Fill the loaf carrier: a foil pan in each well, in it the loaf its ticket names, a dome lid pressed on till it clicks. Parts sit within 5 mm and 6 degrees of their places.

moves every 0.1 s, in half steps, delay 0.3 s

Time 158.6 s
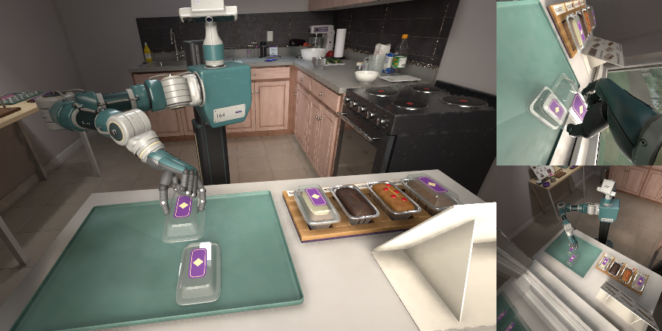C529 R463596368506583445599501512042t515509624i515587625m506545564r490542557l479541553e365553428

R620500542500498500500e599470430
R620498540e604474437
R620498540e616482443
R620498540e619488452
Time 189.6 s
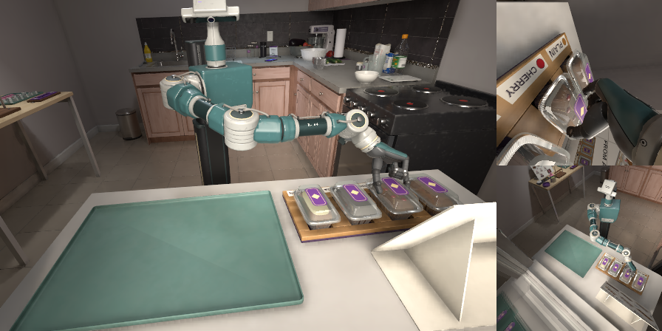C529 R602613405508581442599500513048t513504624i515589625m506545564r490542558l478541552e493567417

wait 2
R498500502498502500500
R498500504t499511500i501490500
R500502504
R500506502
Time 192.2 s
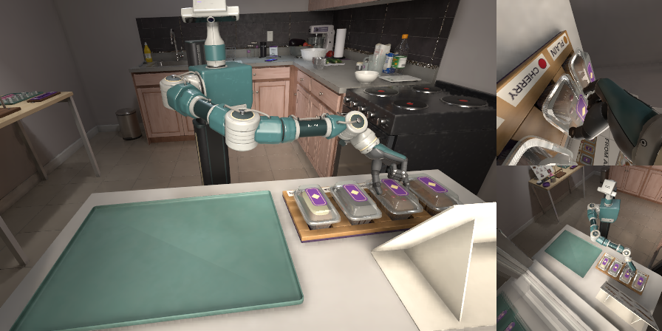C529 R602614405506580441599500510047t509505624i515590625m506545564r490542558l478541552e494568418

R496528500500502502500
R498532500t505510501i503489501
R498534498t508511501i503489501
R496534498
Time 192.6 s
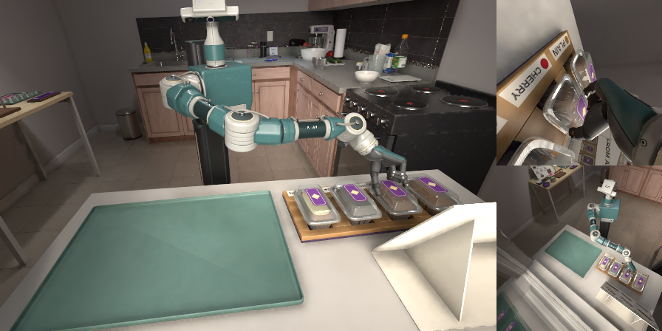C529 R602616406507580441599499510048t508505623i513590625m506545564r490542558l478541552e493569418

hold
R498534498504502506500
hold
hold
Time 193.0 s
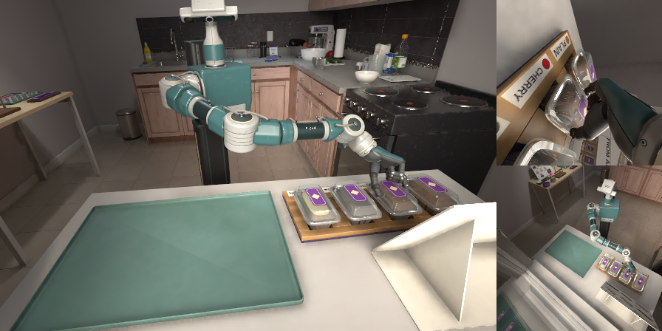C529 R602616406508579440599497510048t506505623i512590624m506545564r490542557l478541552e493570418

R498526496t505505501i502494501
R498518496t501500500i500499500
R498510496t500499500i500501500
R498502496t500498500i500502500
R498496498t500498500i500502500
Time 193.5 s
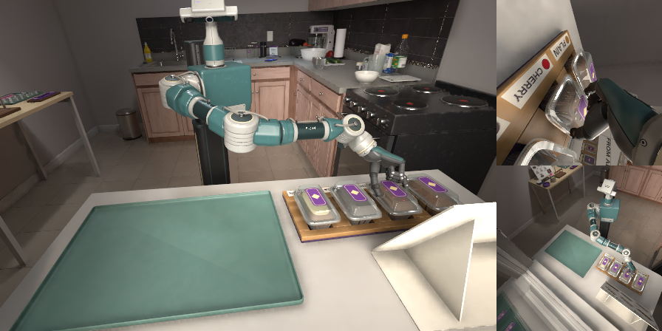C529 R602616406508580440600498509048t506505623i512590624m506545564r490542557l478541552e494570418

R498492498t500497500i500502500
R498486502t504494501i502506501m500499504r500499502l500499502e504484500
R498478504t506495501i502504501m500499507r500498504l500499504
R498466504t507497501i502502501m500499507r501498504l500499503
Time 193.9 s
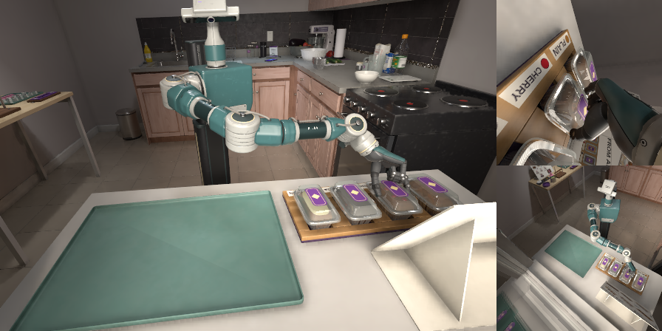C529 R602616405506580441600500509051t506503623i512593624m506545564r490542557l478541552e494569418

R492458501t505499500m500500506r501498504
R468456496t503500500i501499500r500499503l501500502
R440464492502498500500t502500500i501499500
R421478487504496500500m500500501r500500502
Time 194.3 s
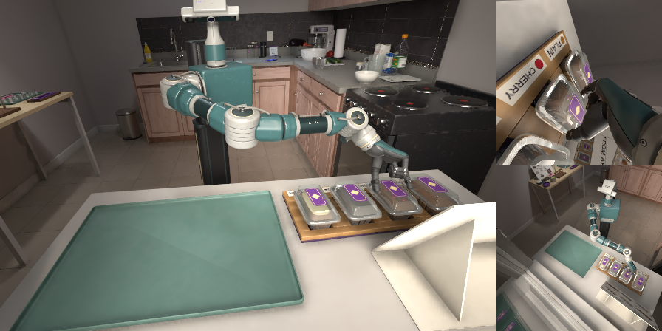C529 R602611405505580441600500509058t512497624i514597625m506543571r490540561l478540556e494566418

R413490486504496500500m500500501l500500502e423496445
R417504489504496500500r500500502
R426512491504496502500r500501501
R444524492l500500501
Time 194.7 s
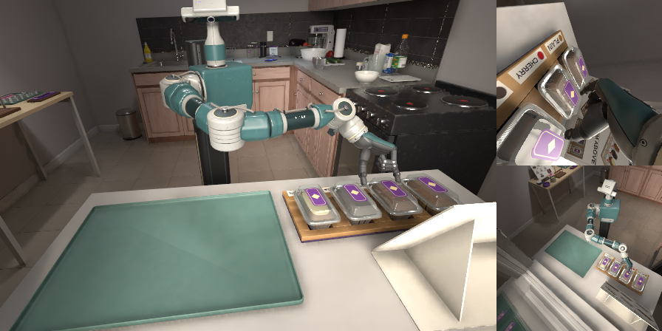C529 R589604403507581442599500511058t514497624i515596625m506544573r490539564l479540557e484563409

R460530495
R480534499
R494532502
R500524502
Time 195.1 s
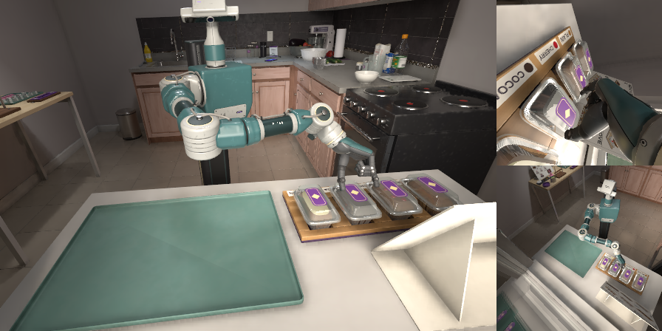C529 R575608401508583444599500513058t514497624i515596625m506544574r490540566l478540559e469565401

R500516502
R500508502
hold
hold
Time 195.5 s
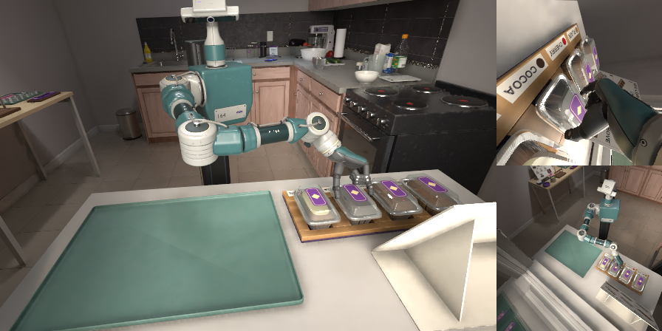C529 R573613401507583444599500513058t514497624i515596625m506544574r490540566l478540559e466569400

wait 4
R502500502
hold
hold
hold
Rt500507500i500494500
Rt500513500i500488500
Rt500513500i500488500
Rt500503500i500489500
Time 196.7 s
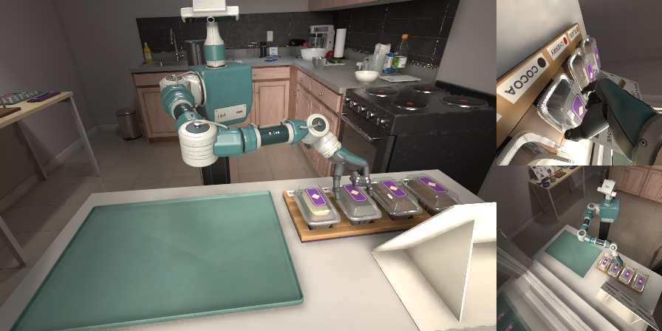C529 R573614401507583444599500513058t514497624i515596625m506544574r490540566l478540559e466569400

Rt501504501i501497501m500500499
Rt501508501i501494501m500500497r500500497l501500498
R500498504
R502500506t500510500i500494500m500500497l501500497
R503500508t500508500i500493500m500500497r500500497
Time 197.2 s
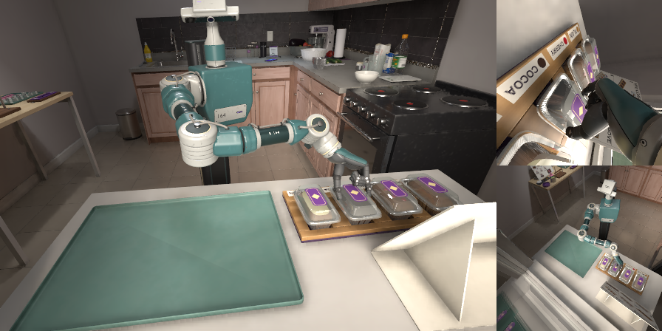C529 R573614401507583444599500513048t515503624i515588626m506544574r490540566l478540559e466569400

R501500508500498500500m500500497l500500498
R501500508m500500497r500500497l500500498
hold
Rt501508500m500500497r500501498l500501498
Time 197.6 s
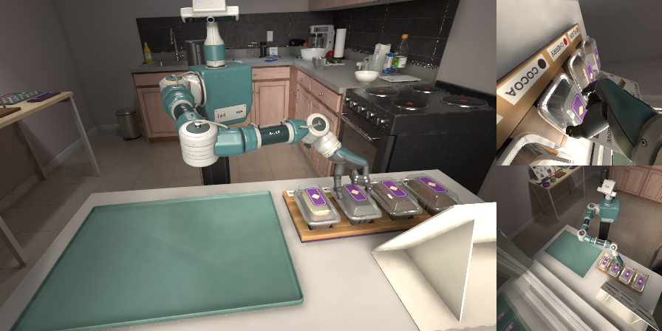C529 R573614402507583444599500513047t514505625i515589626m506544570r490540562l479540556e467569400

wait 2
Rm500501499r499501498l500501498 E508499
E531496
E564492
E595488
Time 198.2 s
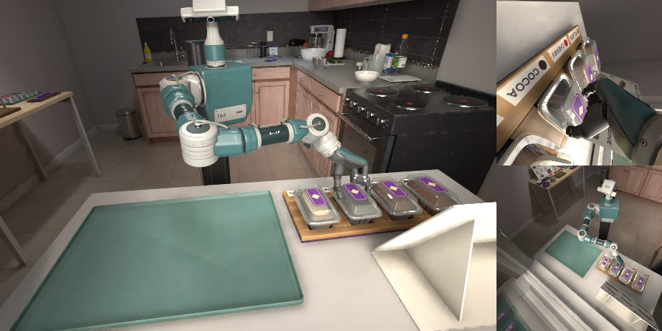C529 R573614402508583444599500514047t514505624i514589626m506544565r491541559l479541553e467569400

E614486
E615486
E597488
E564492
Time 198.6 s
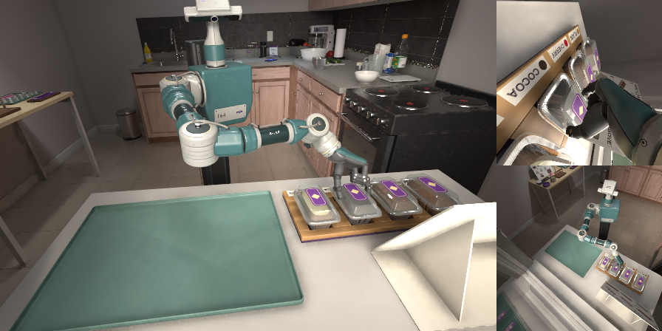C529 R573614402508583444599500514047t514505624i514589626m506545565r490542557l478542552e467569400

hold
hold
hold
hold
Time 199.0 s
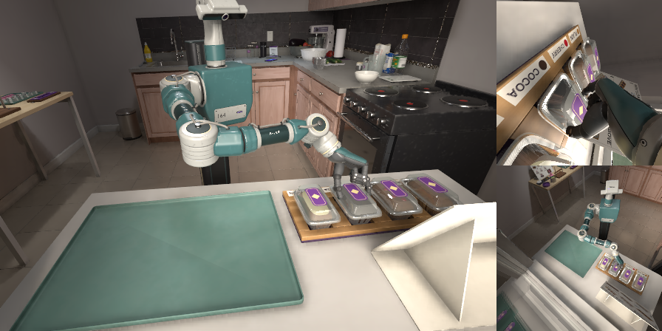C529 R573614402508583444599500514047t514505624i514589626m506545565r490542557l478541552e467569400

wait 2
Rt501507500i501494500r500501500
Rt500503500i500497500
Rt500499500i500501500r500499500
Rt500499500i500501500r500499500
Rt500498500i500502500
Rt500498500i500502500
Rt500495500i500505500
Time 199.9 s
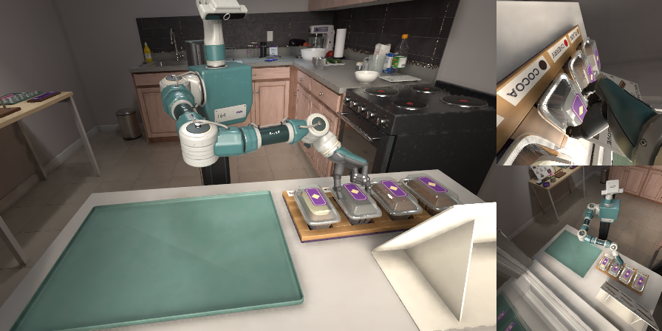C529 R573614402508583444599500514049t514503624i514590625m506545565r490541557l478541552e467569400

Rm500499504r500499504l500499504
Rt501496500m500499507l500499503
Ri501502500m500499507l501497504
R500498503m500500505r500500505l501498503
R500494503m500500503l501499503
R500490503
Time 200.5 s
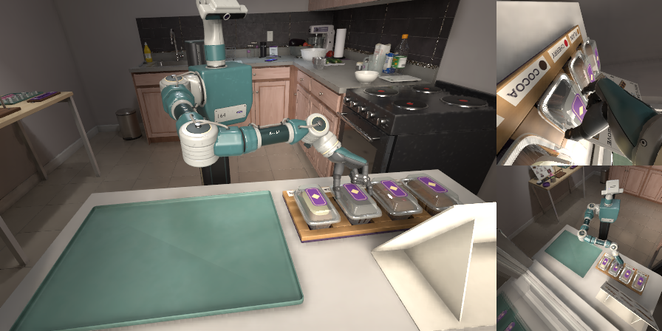C529 R573614402508583444599500514057t514498624i514595625m506543570r490540561l478540555e467569400

R499480501r500500502l500500502
R499468501
R500458503e503472497
R500456503e503470497
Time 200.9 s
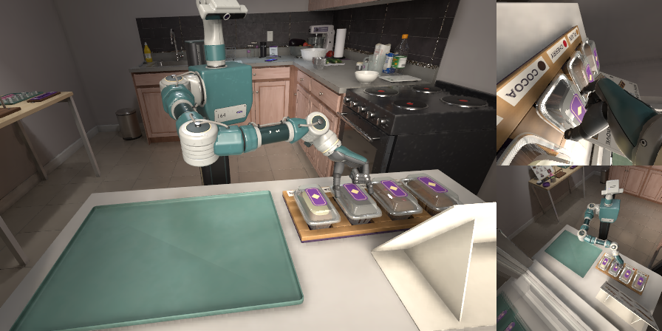C529 R573613402508583444599500514058t515497624i515596625m506543574r490540565l479539558e467569400

R500462503
R500472503
R501482501
hold
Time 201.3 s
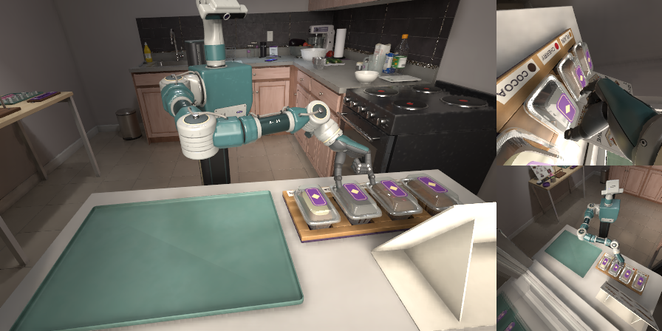C529 R573604402508583444599500514058t515497624i515596625m506543574r490540566l479539559e467564400

hold
hold
B501502500
B504509500
B509521500
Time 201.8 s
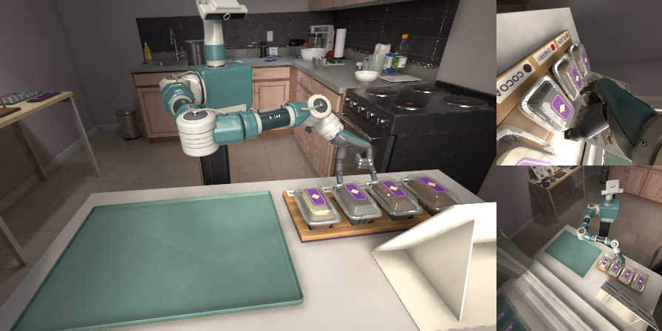C529 R573601402508583444599500514058t515497624i515596625m506543574r490540566l479539559e467562400

B514534500
B518545500
B521552500
B523557500
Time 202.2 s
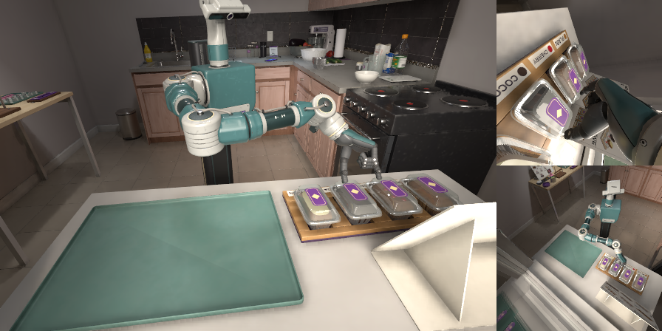C529 R579601402508583444599500514058t515497624i515596625m506543574r490540566l479539559e472562400

B524558499
B524557499
B522553500
B519546500
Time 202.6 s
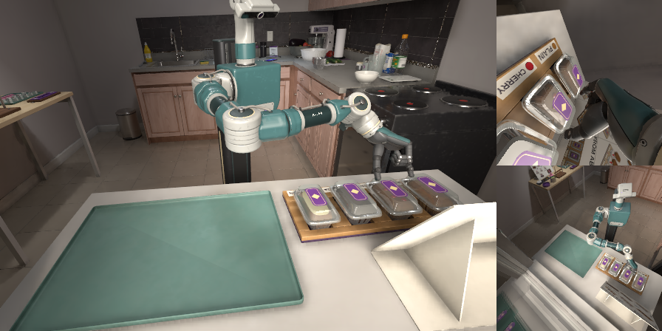C529 R604602405508583444599500514058t515497624i515596625m506543574r490540566l479539559e495562403

B515537500
B511526500
B506513500
hold
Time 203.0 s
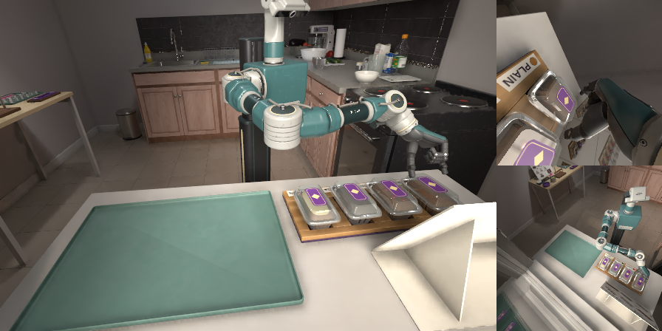C529 R628602408507583444599500513058t515497624i515596625m506543574r490540566l479539559e519562405

hold
hold
hold
hold
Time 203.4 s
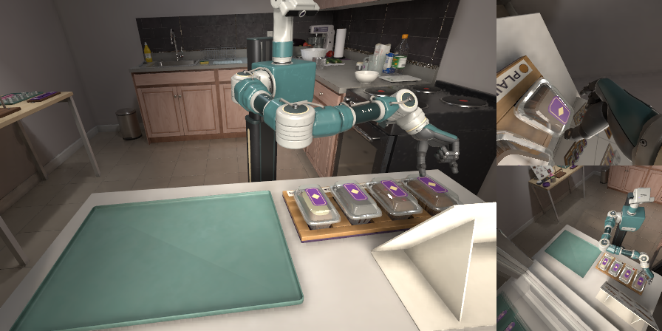C529 R633601408507583444599500513058t515497624i515596625m506543574r490540566l479539559e527562406

hold
hold
hold
R500504503
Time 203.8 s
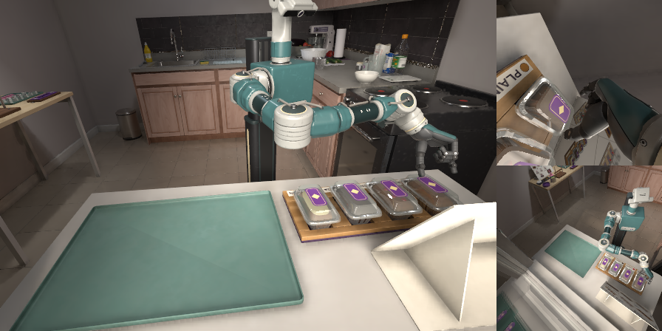C529 R633601408508583444599500514058t515497624i515596625m506543574r490540566l479539559e527562406

R499512501
R496524504500496500500
R493534504
R494536503500496500500
R499534501
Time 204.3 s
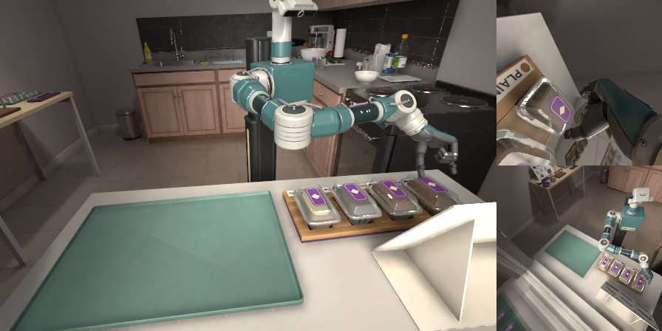C529 R633603408508583444599500514058t515497624i515596625m506543574r490540566l479539559e526563406

R500530503
R500522503
R500516503
R500510503
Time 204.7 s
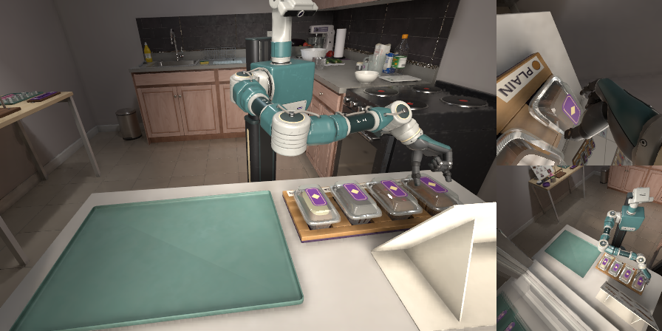C529 R632610408509583445599500516058t515497624i515596625m506543574r490540566l479539559e525567406

hold
hold
hold
hold
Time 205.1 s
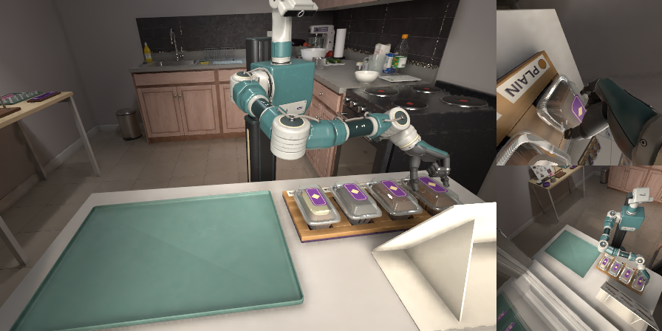C529 R632614409509583445599500516058t515497624i515596625m506543574r490540566l479539559e525569406

hold
R499500501
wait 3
Rt500506500i500494500
Rt500512500i500489500
Rt500512500i500488500
Rt500507500i500489500
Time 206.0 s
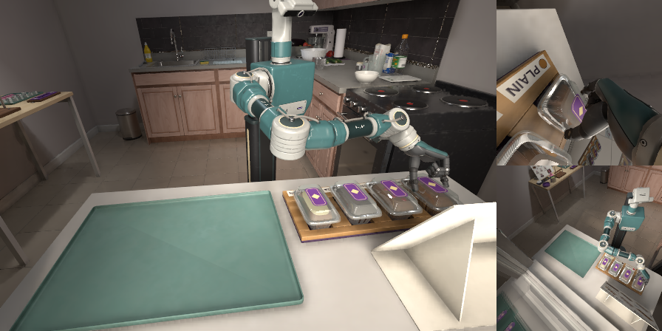C529 R632614409509583445599500516058t515497624i515596625m506543574r490540566l479539559e525569406

Rt500503500i500497500
Rt500507501i500494501m500500497r500500497l501501498
hold
R499498504t500509500i500492500m500500497r500500497l501500497
Ri501492500m500500497r500500497l500500498
R500500506
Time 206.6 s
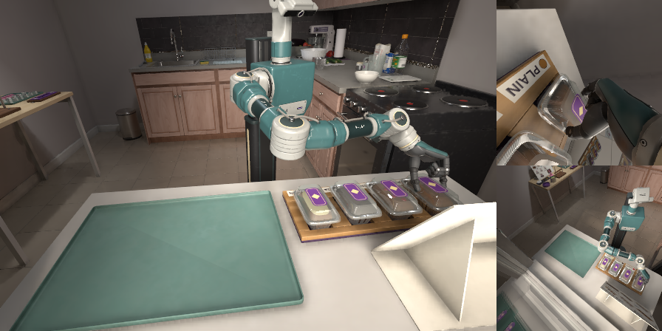C529 R632614409509583445599500517047t515504624i515589626m506543572r490540565l479539558e525569406

Rm500500497r500500497l500500498
hold
Rm500500497r500501497l501501498
hold
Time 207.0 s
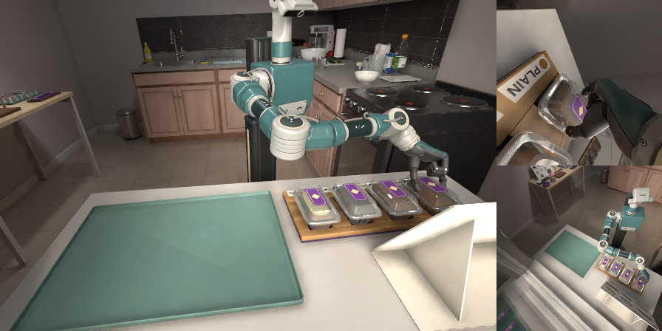C529 R632614409509583445599500516046t515505624i515588626m506544569r490540561l479539556e525570406

hold
Rt500504500i500496500
R502498504t501500500i500500501m500500501r500499501l500499501
Rt500499500i500501500
R500498503t500498500i500502500
Rt500498500i500502500
Rt500497500i500503500
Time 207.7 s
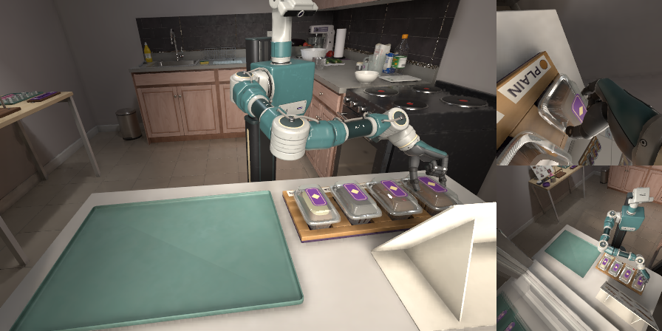C529 R632614409509583445599500516047t515504624i515589626m506544566r490541559l479540553e525570406

Rt500492500i500508500m500500503r500500502l500500502
Rm500500505r500501503
Rm500500506r500501503
Rr500501503l500500502
Rm500500503r500500502
R500498503r499500502l500500502
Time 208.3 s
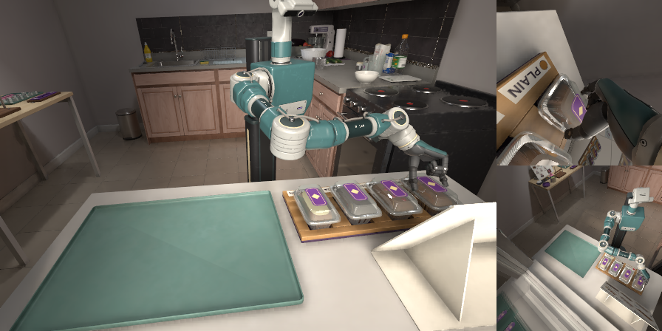C529 R632614409509583445599500517060t515496624i515598626m506543569r491540561l479539556e525569406

R500492503r499500502l500500502
R500486503
R500476503
R500464503
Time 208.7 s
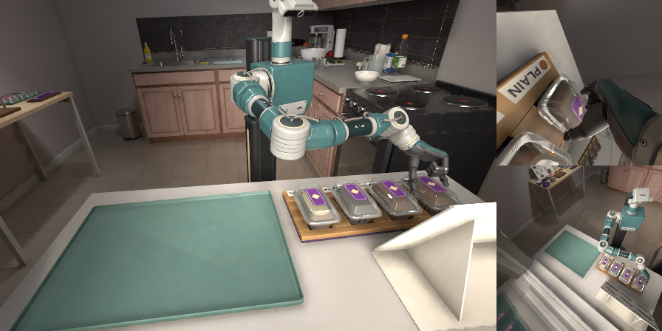C529 R632614409509583445599500516062t515494624i515599626m506543574r490540564l478539558e525569406

R500448503e501464496
R500434503
R494420506
R489410512
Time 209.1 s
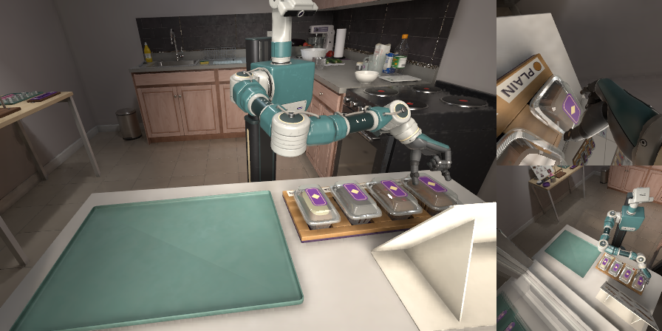C529 R632608409509583445599500517062t515494624i515599626m506543574r490541566l478539559e525567406

R476408516
R460416525
R444438533
R435466540e459476488
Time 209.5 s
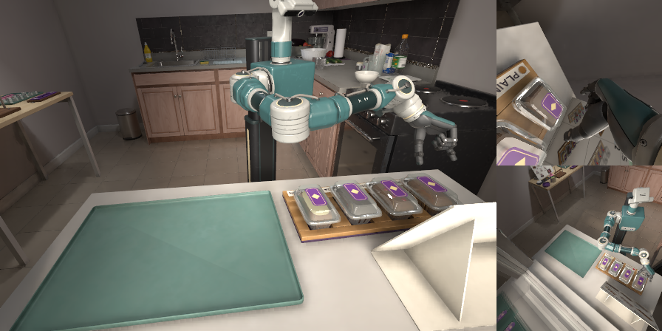C529 R630590410509583445599500517062t515494624i515599626m506543574r490541566l478539559e525557405

R435488540
R442498535
R451500528
R461502524
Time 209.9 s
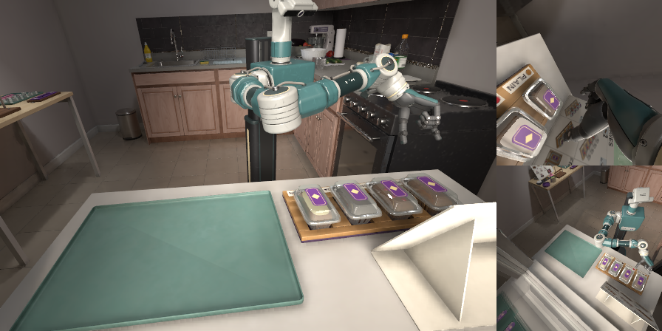C529 R618579417510583445599500517062t515494624i515599626m506543574r490541566l478539559e518550402

R474502519
R482500513
R490500507
R497500506
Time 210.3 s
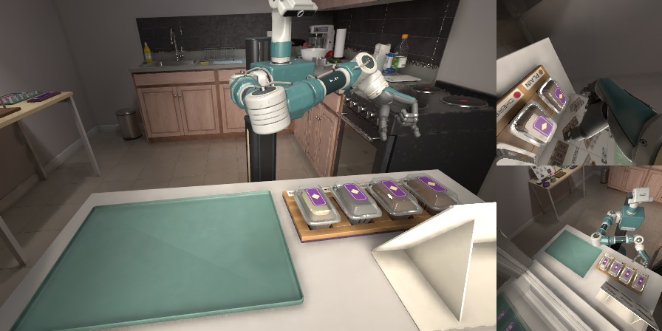C529 R607579423510583445599500516062t515494624i515599626m506543574r490541566l478539559e510549401

hold
hold
hold
hold
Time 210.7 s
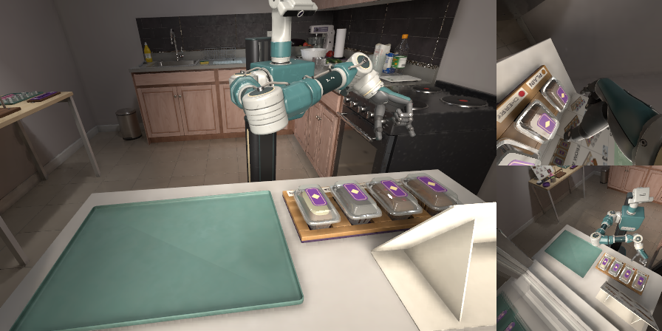C529 R605579424509583445599500516062t515494624i515599626m506543574r490541566l478539559e509549400

hold
hold
hold
hold
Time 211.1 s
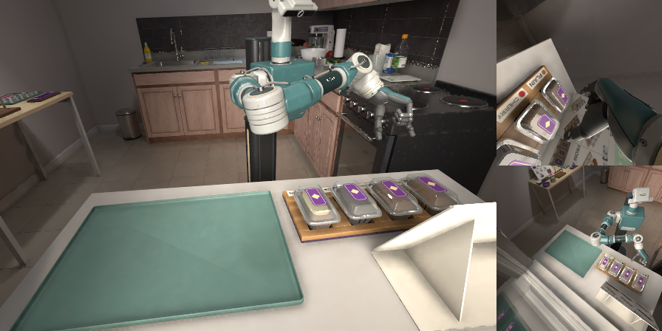C529 R606579424509583445599500516062t515494624i515599626m506543574r490541566l478539559e509549401

hold
hold
hold
hold
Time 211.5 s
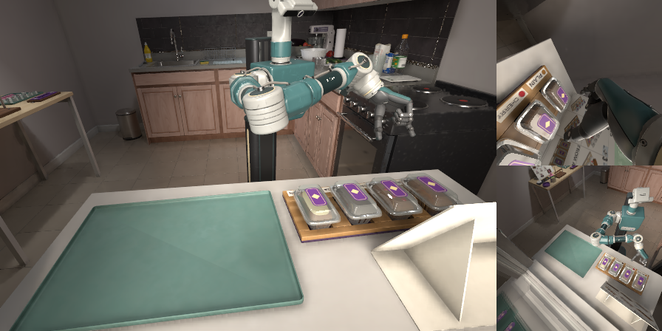C529 R606579424509583445599500516062t515494624i515599626m506543574r490541566l478539559e509549401

done
